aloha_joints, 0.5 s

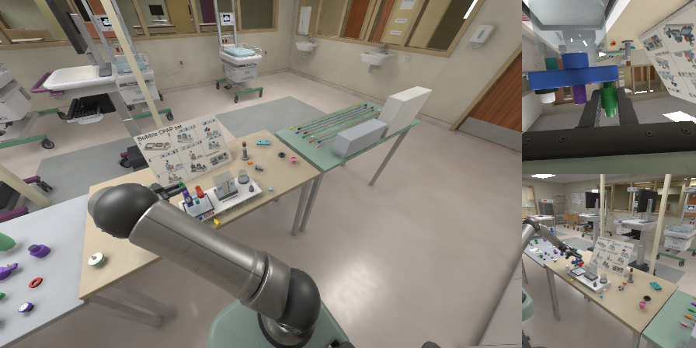R joints -42 54 -13 82 -59 87 -45, 600 135 154, 26 -93 -25, 96 27 0, 21. Torso joints 491. Base. Camera 2 107 706, 61 -38 -69, -52 -85 0
[-0.739, 0.947, -0.220, 1.423, -1.029, 1.514, -0.792, 0.19, 0.491, 0.000, 0.000, 0.000]

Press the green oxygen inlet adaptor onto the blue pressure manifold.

[-0.735, 0.973, -0.216, 1.417, -1.024, 1.501, -0.777, 0.00, 0.490, 0.000, 0.000, 0.000]
